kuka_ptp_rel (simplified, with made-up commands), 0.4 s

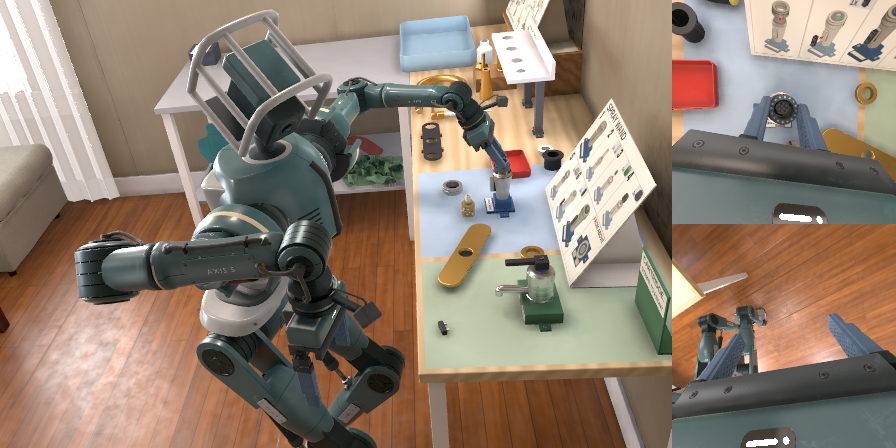R joints 16 124 -2 104 125 -96 10, 316 -451 327, 0 0 -100, 0 -100 0, 110. L joints 122 101 -117 114 -104 67 -159, 421 494 146, 51 5 -86, 9 -100 -1, 35. Torso joints 306. Base. Camera 645 -1052 1023, -35 75 -55, 93 34 -13

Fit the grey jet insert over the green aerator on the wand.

R: PTP_REL {A1 0.09, A2 -0.01, A3 -0.04, A4 -0.02, A5 0.00, A6 -0.05, A7 -0.03}
L: PTP_REL {A1 0.17, A2 -0.13, A3 0.82, A4 0.04, A5 0.42, A6 0.89, A7 -0.05}
L: GRIP(24.9)
